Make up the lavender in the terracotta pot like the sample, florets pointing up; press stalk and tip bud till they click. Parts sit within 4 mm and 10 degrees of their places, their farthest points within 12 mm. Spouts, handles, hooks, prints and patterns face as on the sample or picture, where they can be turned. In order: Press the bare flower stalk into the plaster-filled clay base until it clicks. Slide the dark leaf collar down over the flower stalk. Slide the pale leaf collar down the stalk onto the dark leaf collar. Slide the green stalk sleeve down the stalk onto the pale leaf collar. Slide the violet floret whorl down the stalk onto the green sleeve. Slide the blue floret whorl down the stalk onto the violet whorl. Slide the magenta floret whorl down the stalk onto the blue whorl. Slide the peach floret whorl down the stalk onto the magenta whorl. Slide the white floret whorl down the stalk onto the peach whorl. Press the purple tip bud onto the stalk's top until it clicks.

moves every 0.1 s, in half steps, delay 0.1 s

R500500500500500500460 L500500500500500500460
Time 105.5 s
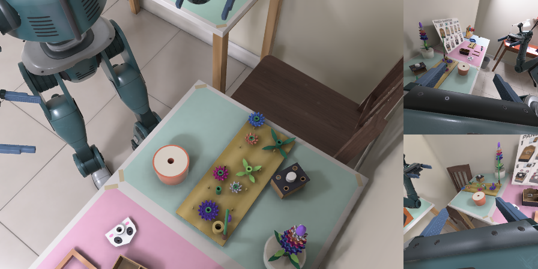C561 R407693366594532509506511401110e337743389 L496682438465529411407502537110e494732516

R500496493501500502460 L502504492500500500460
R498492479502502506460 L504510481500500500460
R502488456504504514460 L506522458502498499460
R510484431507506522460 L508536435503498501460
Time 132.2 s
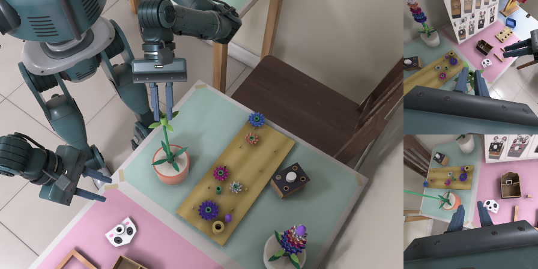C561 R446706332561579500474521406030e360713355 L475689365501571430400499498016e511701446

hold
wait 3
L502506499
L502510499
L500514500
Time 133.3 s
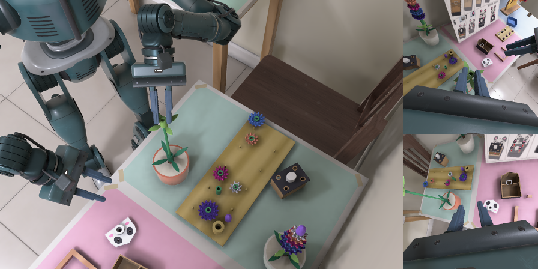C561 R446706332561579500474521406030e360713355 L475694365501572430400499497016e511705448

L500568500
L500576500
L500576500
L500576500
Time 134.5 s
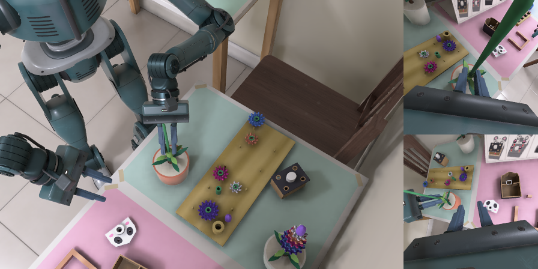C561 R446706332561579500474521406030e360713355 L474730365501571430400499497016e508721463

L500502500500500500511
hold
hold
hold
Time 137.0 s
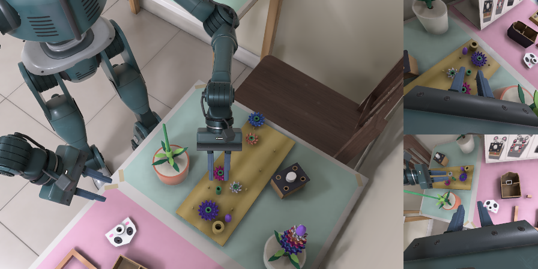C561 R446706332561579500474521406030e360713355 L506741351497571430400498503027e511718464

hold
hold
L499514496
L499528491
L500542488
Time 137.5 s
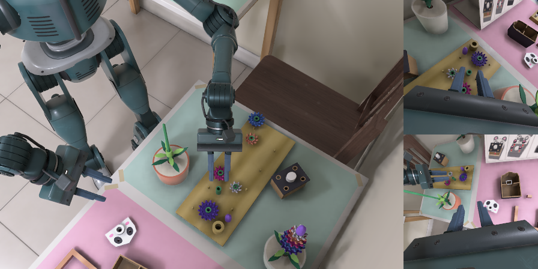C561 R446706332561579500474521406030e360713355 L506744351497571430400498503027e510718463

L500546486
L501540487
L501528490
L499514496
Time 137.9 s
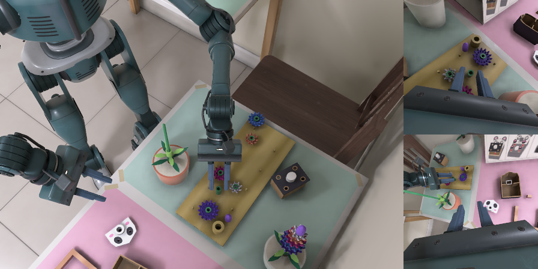C561 R446706332561579500474521406030e360713355 L506751348497571430400498503027e508720462

hold
hold
hold
L500500500500500500484
hold
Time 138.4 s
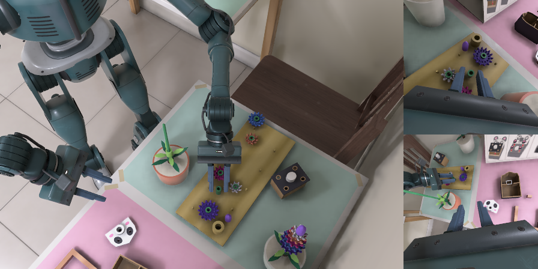C561 R446706332561579500474521406030e360713355 L506753348497571430400498503026e508721461

hold
hold
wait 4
L500492500
L500478500
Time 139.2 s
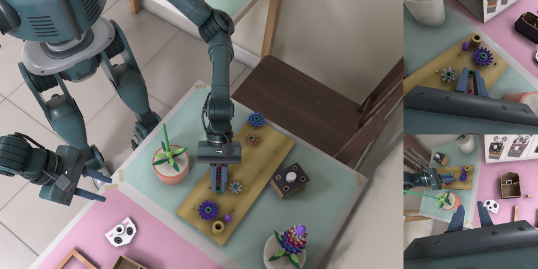C561 R446706332561579500474521406030e360713355 L506752348497571430400498503014e508721461

L501458502
L498438504
L493420512
L486406526500502500500
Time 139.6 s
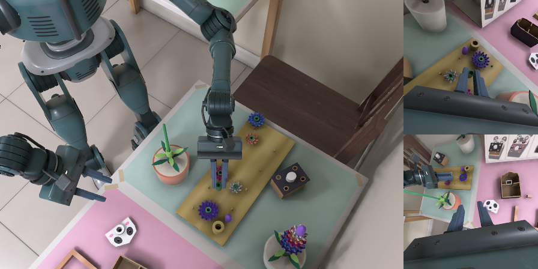C561 R446706332561579500474521406030e360713355 L506745348497571430400498503014e509718461

L481400536500504500500
L479396540500504500500
L477394541500504500500e519468504
L474394541500504500500
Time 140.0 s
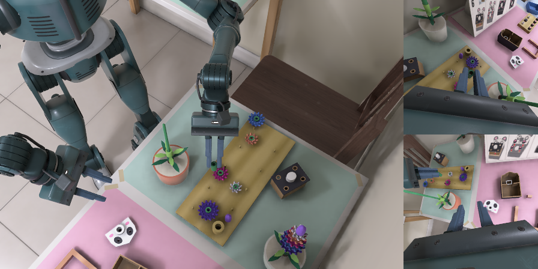C561 R446706332561579500474521406030e360713355 L502724355496571430400499505014e514712464

L466396539501504502500
L456398536501504502500
L442408528500506500500
L427422519500506500500
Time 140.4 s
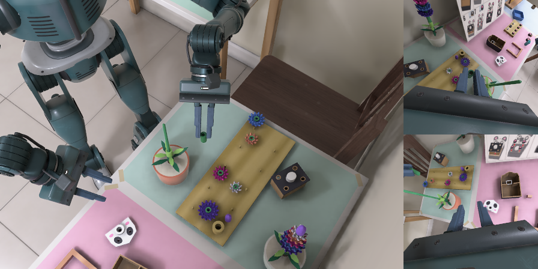C561 R446706332561579500474521406030e360713355 L495702364494571430400499508014e518704462

L421440511
L425464502502504499500
L442482495
L460492493
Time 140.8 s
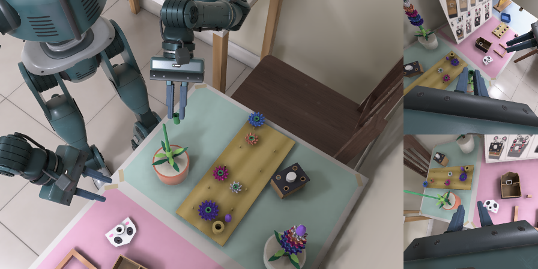C561 R446706332561579500474521406030e360713355 L480690367492572431401499511014e517698454

L478496495
hold
hold
hold
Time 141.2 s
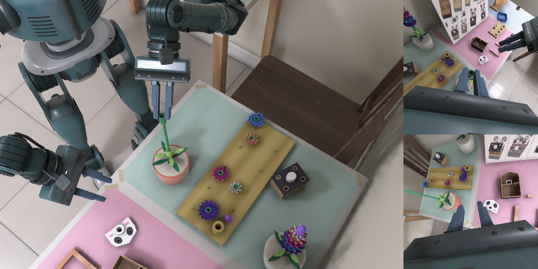C561 R446706332561579500474521406030e360713355 L474688366492572431401500511014e515697450

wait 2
L500506500
L500510500
L500516500
L500520500
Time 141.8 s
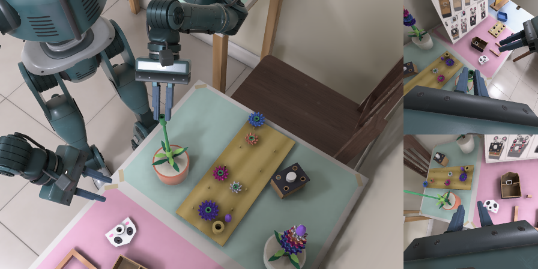C561 R446706332561579500474521406030e360713355 L474690366492572431401500511014e515698450

L500532500
L500544500
L501562502
L500572500
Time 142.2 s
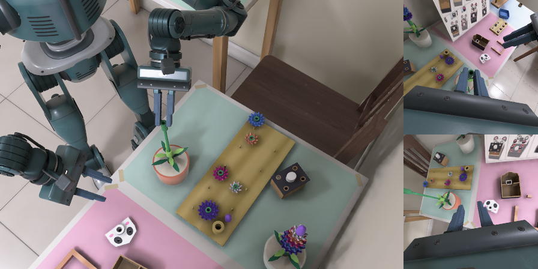C561 R446706332561579500474521406030e360713355 L474699366492572431401499511014e515703454

L500576500
L500576500
L500574500
L500570500
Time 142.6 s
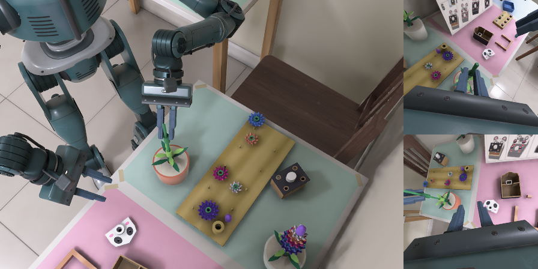C561 R446706332561579500474521406030e360713355 L474715366492572431401499511014e514711461

L500554500
L500536500
L500520500
hold
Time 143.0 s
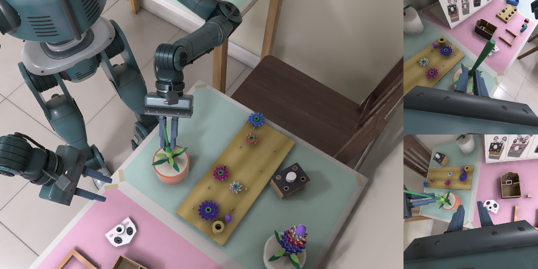C561 R446706332561579500474521406030e360713355 L474723366492572431401499511014e513715464

hold
hold
L501500502500500500511
hold
L500500500
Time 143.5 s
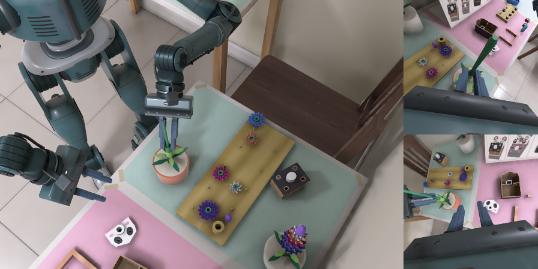C561 R446706332561579500474521406030e360713355 L474724366492572431401499511023e513715464

hold
L501498504
L503492515
L505482533
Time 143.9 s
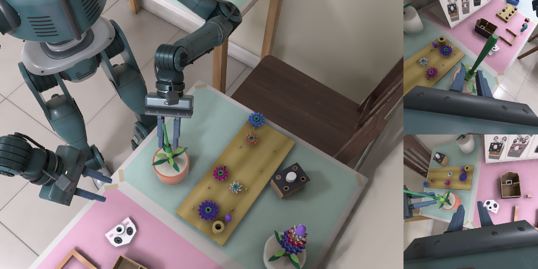C561 R446706332561579500474521406030e360713355 L474723366492572431401499511025e513715464

L508470552
L526472540502504499500
L553490497506512498500
L567514456507518500540
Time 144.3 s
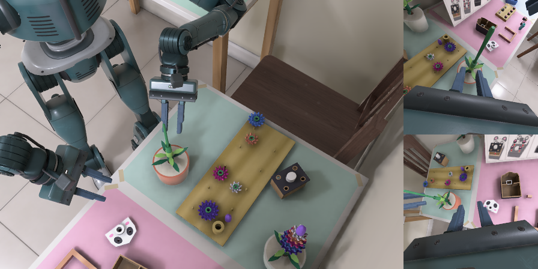C561 R446706333562579500474521406030e360713355 L478718374491572431401500513025e516712471

L564534434507520500540
L553544427508520497536
L544550425507520496500
L538556423505518497500
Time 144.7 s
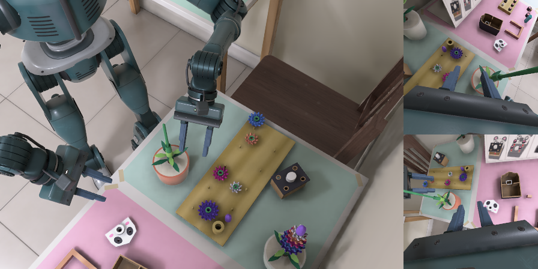C561 R446706332561579500474521406030e360713355 L491725360482576438404499527052e516710465

L535560422504518499500
L530558425504516499500
L526556430503516498500
L518546443503512498500
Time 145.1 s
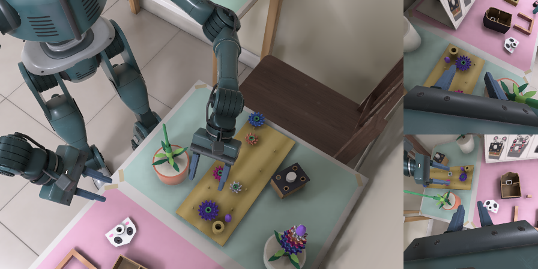C561 R446706332561579500474521406030e360713355 L498737345474578443408499539066e511709452

L511532462502508499500
L506516480
hold
L501500497
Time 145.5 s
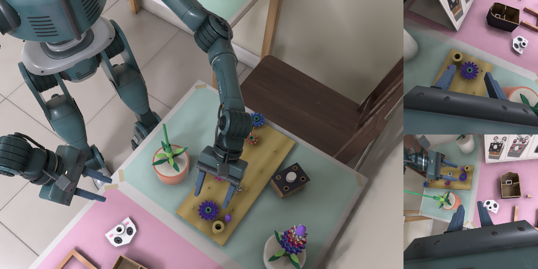C561 R446706332561579500474521406030e360713355 L500743337472579445410498544066e505707442

hold
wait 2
L497514495
L495528492
L492542488
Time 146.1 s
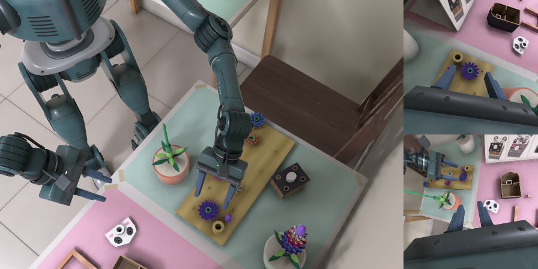C561 R446706332561579500474521406030e360713355 L500745337472579445410499544066e504707441

L491546487
L492542488500502500500
L496530493
L498514497
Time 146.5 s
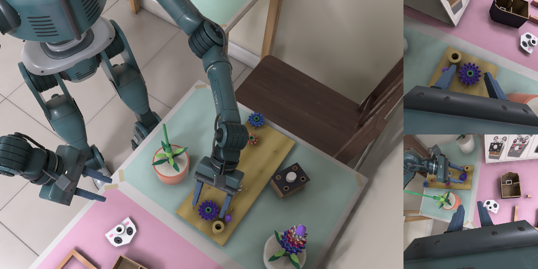C561 R446706332561579500474521406030e360713355 L498753334472579445410499544066e501709439

hold
hold
L500500500500500500484
hold
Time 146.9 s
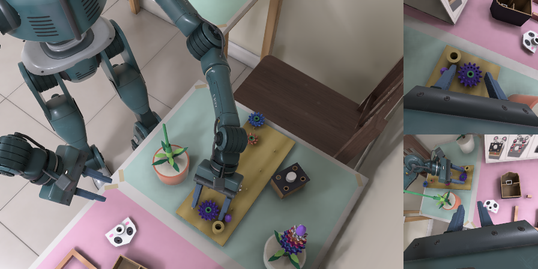C561 R446706332561579500474521406030e360713355 L498754334472579445410499545066e500709438

hold
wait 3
L500496500
L500484500
L500468500
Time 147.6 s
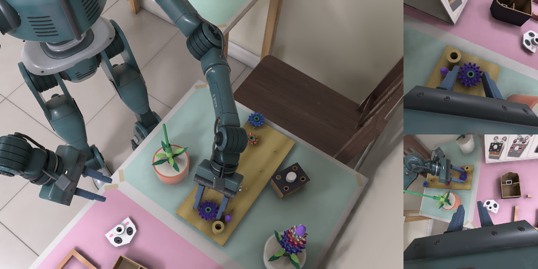C561 R446706332561579500474521406030e360713355 L498754334472579445410499545054e500709438

L498448501
L496430505e516484506
L488410515500498500500e523484513
L480400525500496500500
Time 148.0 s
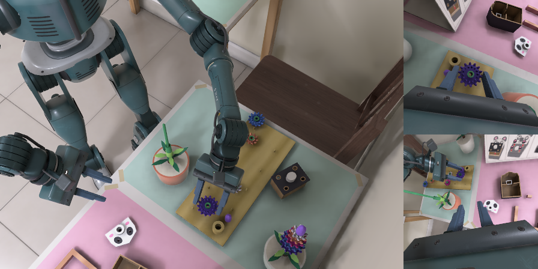C561 R446706332561579500474521406030e360713355 L497742335472579445410499544054e504706440

L475394531500494500500
L473392532
L473392535501496502500
L471394536501494502500
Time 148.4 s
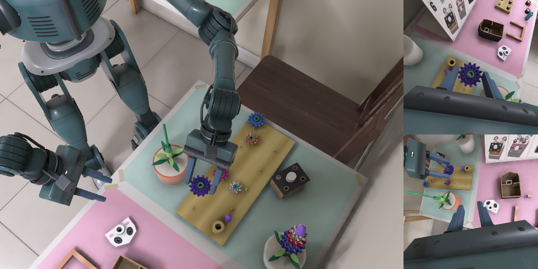C561 R446706332561579500474521406030e360713355 L493723341474579444409499542054e509702443

L465396542500494500500
L461404547500494500500
L454416557500492500500
L451430563501490502500
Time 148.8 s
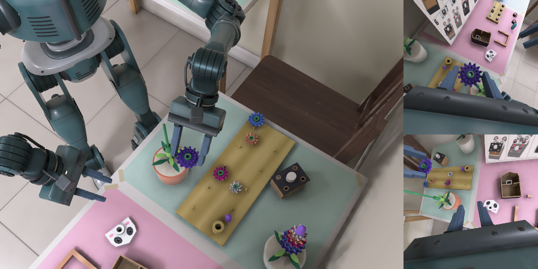C561 R446706332562579501474521406030e360713355 L486701349477579443407499538054e513694445

L451454561501490502500e508496512
L459476553500492500500e504504509
L468492538e504506509
L481498522500496500500e504500507
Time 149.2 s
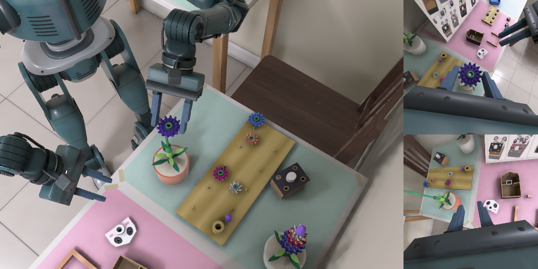C561 R446706332562579501474521406030e360713355 L477691362481579442405499531054e515692448

L490500511501498502500
hold
L500500500
hold
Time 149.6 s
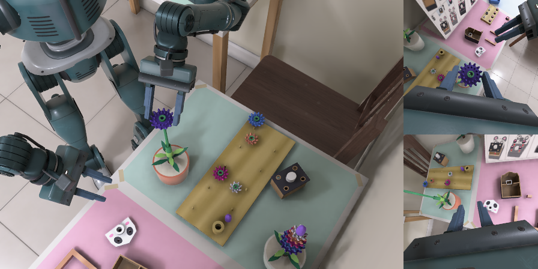C561 R446706332561579500474521406030e360713355 L474690365481579442404499529054e516692449

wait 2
L500504500
L500510500
L502516499
L502522499
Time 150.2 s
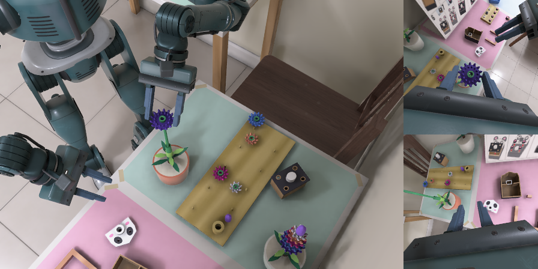C561 R446706332561579500474521406030e360713355 L474691365481579442404499530054e516693449

L500536500
L501548502
L500564500
L500572500
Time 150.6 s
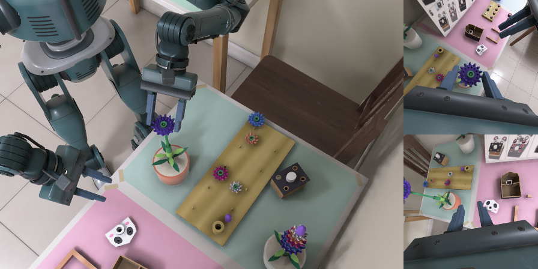C561 R446706332561579500474521406030e360713355 L474700365481579442404499530054e516699453

L500578500
L500572500
L500556500
L500538500
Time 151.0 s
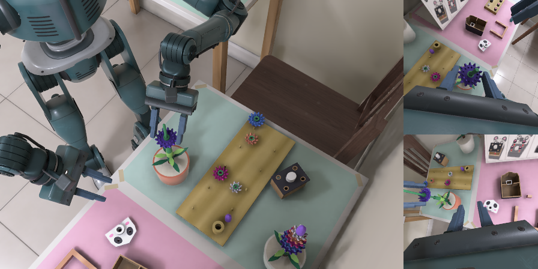C561 R446706332561579500474521406030e360713355 L474715365481579442404499529054e515706458

L500518500
L500508500
hold
hold
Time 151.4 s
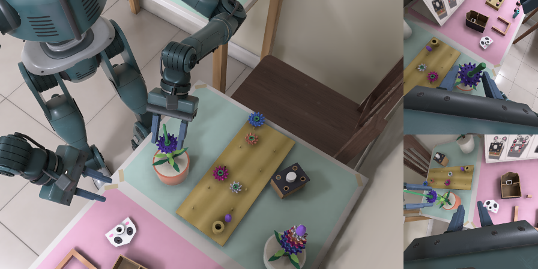C561 R446706332561579500474521406030e360713355 L474719365481579442404499529054e515707459

L500500500502500499511
hold
L500500500500500500500
hold
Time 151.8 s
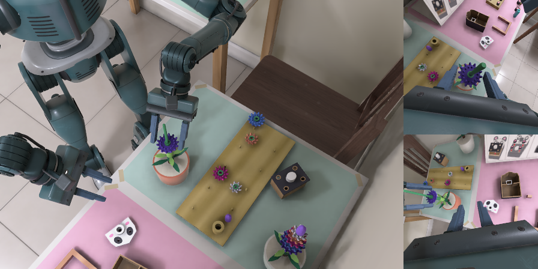C561 R446706332561579500474521406030e360713355 L474719365481579442404499529064e515707458

L501498502
L502494511
L506486524
L518478546
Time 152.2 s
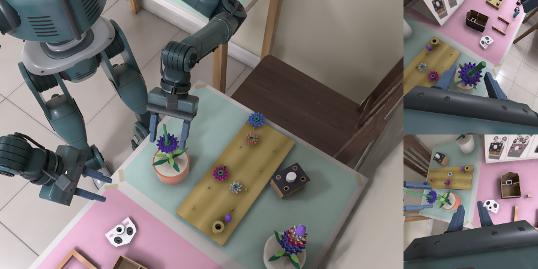C561 R446706332561579500474521406030e360713355 L474718367481579442404499529065e516707460

L531474561500498500500
L552496564503494501500
L573524557504492499495
L586542551504490499500
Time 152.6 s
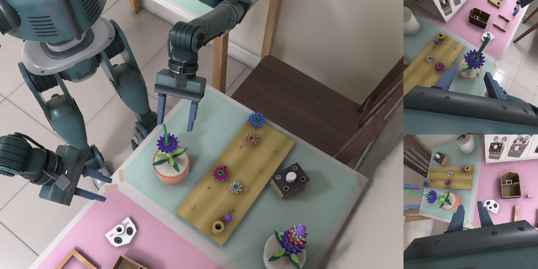C561 R446706332562579500474521406030e360713355 L481715377483579442404499527065e520705470

L588546547504488499500
L589548549504488499500
L588548547504488499500
L588548547504488499500
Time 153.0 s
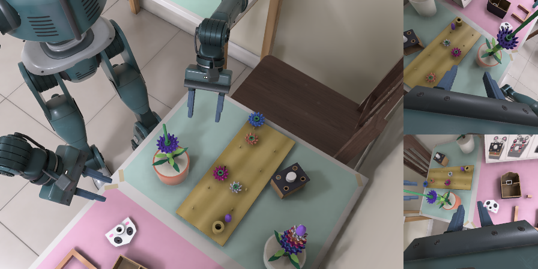C561 R446706332562579501474521406030e360713355 L499724387487581443402498520060e522704488

L590548546504488499500
L591548548503488498500
L588548547503488498500
L582544544503488498500
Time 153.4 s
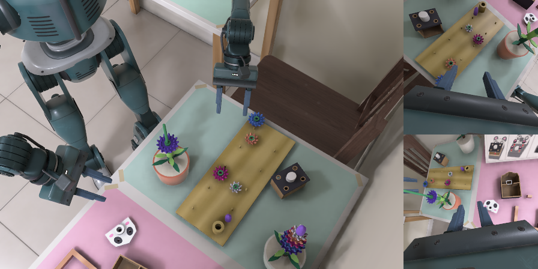C561 R446706332562579500474521406030e360713355 L518734397492583444401498511060e522701502

L574540540504488499500
L556530530
L536520519502496499500
L515508509
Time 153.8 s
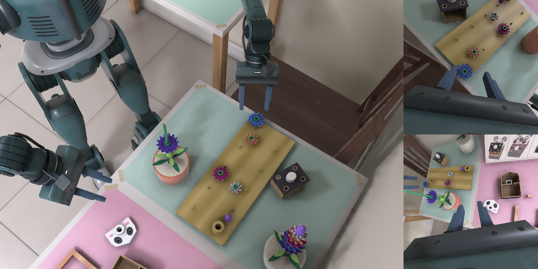C561 R446706332561579500474521406030e360713355 L533742405497584446400498503060e521698509

L504502502500498500500
hold
hold
hold
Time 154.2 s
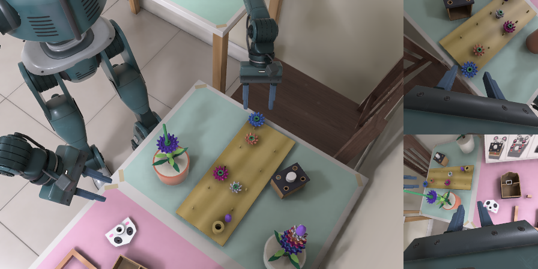C561 R446706332561579500474521406030e360713355 L535744406498584446400499502060e521698510

L498512494
L500526488
L500542486
L500548486
L498542487
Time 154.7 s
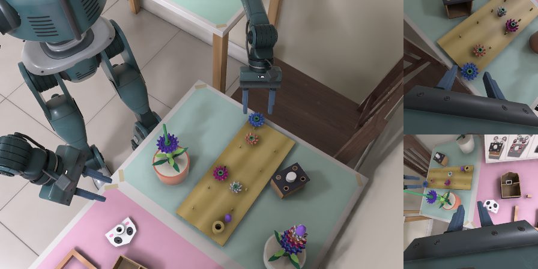C561 R446706332561579500474521406030e360713355 L535748404498584446400498502060e520701508

L499530491
L499514496
hold
hold
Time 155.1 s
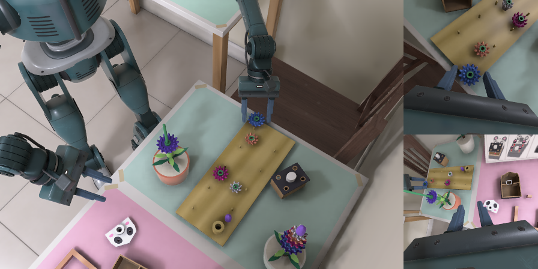C561 R446706332561579500474521406030e360713355 L535755402497584446400498502060e520704505

L500500500500500500485
hold
hold
hold
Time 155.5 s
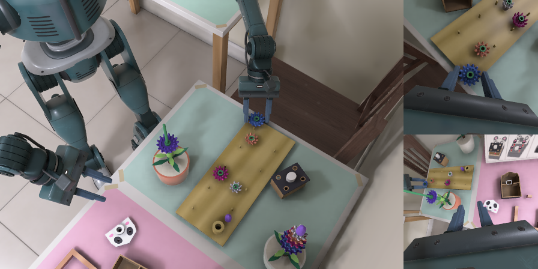C561 R446706332561579500474521406030e360713355 L535755402498584446400499502047e520704505

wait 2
L500498500
L500486500
L500470500
L498450497
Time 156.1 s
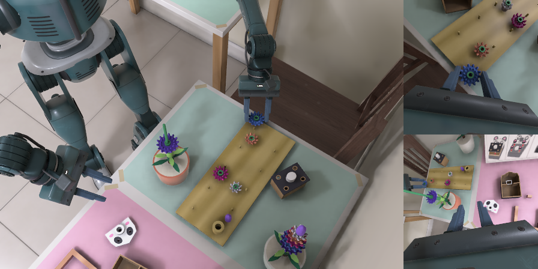C561 R446706332561579500474521406030e360713355 L535752402498584446400499502047e520703505

L490436492
L471424481
L451420470500502500500
L436420461
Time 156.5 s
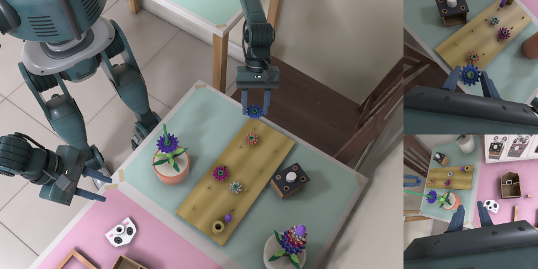C561 R446706332561579500474521406030e360713355 L529737399497584446400499503047e522700503

L432422458500502500500
L431422457
L433422456500502500500
L433422456500504500500
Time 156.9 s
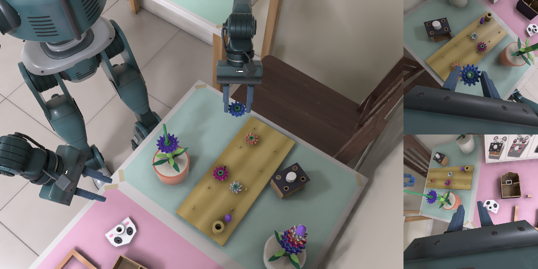C561 R446706332561579500474521406030e360713355 L515721390497584446400499504047e523700490

L431422457
L430424455
L427426454500502500500
L423430452500504500500
